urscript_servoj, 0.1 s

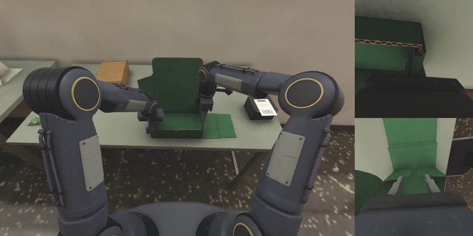R joints -2 43 20 79 -35 71 -57, 538 -120 893, 0 0 -100, -100 1 0, 58. L joints -24 41 -15 100 -30 27 35, 542 122 821, 34 0 -94, 1 100 0, 9. Torso joints 432. Base. Head 0 50. Camera 46 0 1441, 64 0 -77, 0 -100 0
servoj([-0.0358, 0.7488, 0.3512, 1.3733, -0.6092, 1.2367, -0.9911]) # right
rq_move(121) # right
servoj([-0.4191, 0.7209, -0.2698, 1.7462, -0.5183, 0.4774, 0.6068]) # left
rq_move(234) # left
set_torso([0.432])
set_base([0.000, 0.000, 0.0000])
set_head([0.0015, 0.8722])

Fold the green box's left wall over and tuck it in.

servoj([-0.0248, 0.6987, 0.3337, 1.3559, -0.5641, 1.2795, -0.9105]) # right
rq_move(139) # right
servoj([-0.4202, 0.7608, -0.2868, 1.7566, -0.5296, 0.4237, 0.6278]) # left
rq_move(238) # left
set_torso([0.430])
